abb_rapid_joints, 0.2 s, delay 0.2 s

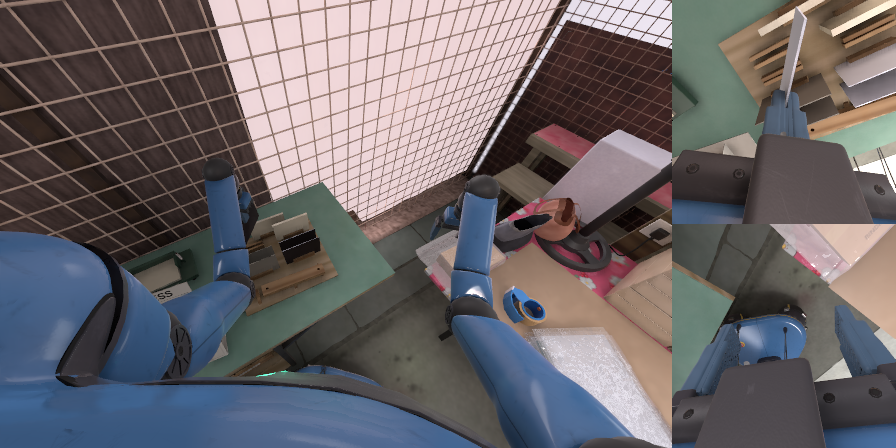R joints 2 33 79 0 -112 -2, 617 -234 226, 0 0 -100, 0 -100 0, 94. L joints 28 26 92 0 -113 -25, 529 450 231, 7 3 -100, 5 -100 -3, 1. Torso joints 747. Base. Camera 102 18 903, 57 14 -81, 24 -97 0
T_ROB_R: MoveAbsJ [2.0,33.0,78.7,0.0,-111.8,-2.0], vmax, fine, tool0;
T_ROB_R: g_MoveTo 94.0;
T_ROB_L: MoveAbsJ [27.7,25.5,92.1,0.4,-113.0,-24.9], vmax, fine, tool0;
T_ROB_L: g_MoveTo 0.9;
Set_torso [746.7];
Set_base [0.0,0.0,0.0];

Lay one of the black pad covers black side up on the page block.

T_ROB_L: MoveAbsJ [38.6,24.6,92.4,0.0,-110.2,-2.0], vmax, fine, tool0;
T_ROB_L: g_MoveTo 0.2;
